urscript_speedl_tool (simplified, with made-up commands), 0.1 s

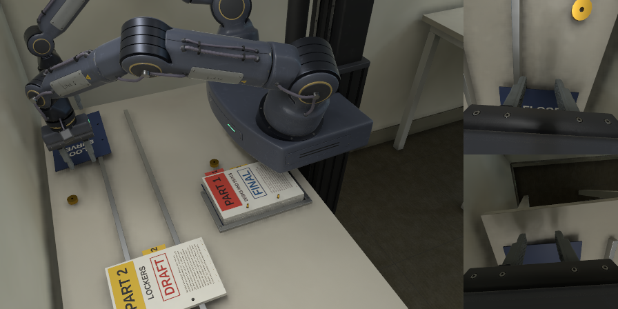R -492 722 1070, 11 99 5, 92 -12 38, 46. L -393 724 830, 11 99 4, -92 12 -38, 46. Base. Camera 1510, 0 65 76, 100 0 0

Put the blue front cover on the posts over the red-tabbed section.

right: speedl(in_tool([-0.010, -0.002, 0.060, -0.01, -0.02, 0.08]), a=5)
right: rq_move(147)
left: speedl(in_tool([-0.006, -0.007, 0.051, 0.00, 0.00, 0.00]), a=5)
left: rq_move(149)
set_base([0.000, 0.000, 0.00])
